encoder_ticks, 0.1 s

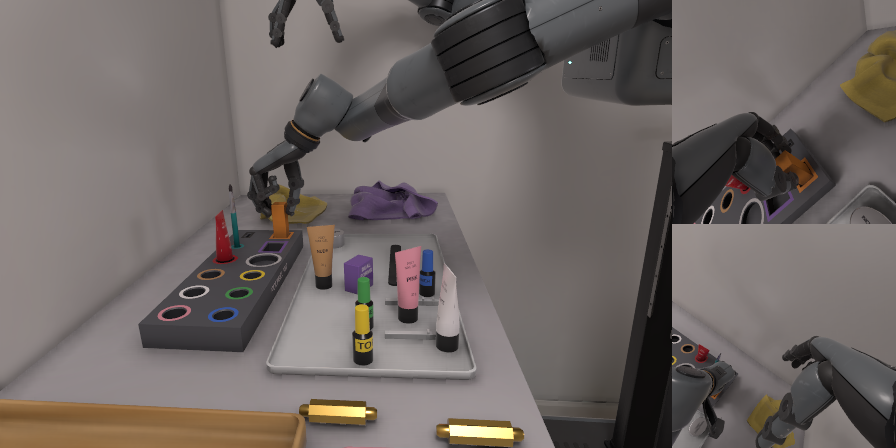R joints 81 53 -48 91 -116 91 -130, 602 -69 1176, 0 0 -100, 100 0 0, 96, tips 17 -13 122, 29 106 123, 6 107 125, -18 107 121. L joints 62 36 -77 87 35 -60 72, 658 20 871, 0 0 -100, -99 11 0, 25, tips 17 -26 124, 25 -68 125, 6 -65 125, -14 -43 56. Torso joints 673. Camera 428 842 1108, 14 -94 -31, -99 -13 -4
2974,2654,1507,3088,731,3079,565,96,17,-13,122,29,106,123,6,107,125,-18,107,121,2755,2454,1167,3039,2445,1367,2868,25,17,-26,124,25,-68,125,6,-65,125,-14,-43,56,673

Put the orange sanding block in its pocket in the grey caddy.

2973,2654,1507,3089,731,3079,565,96,17,-13,122,29,106,124,6,107,125,-18,107,121,2765,2466,1177,3058,2460,1353,2856,32,17,-22,124,25,-72,125,6,-72,125,-14,-42,58,673
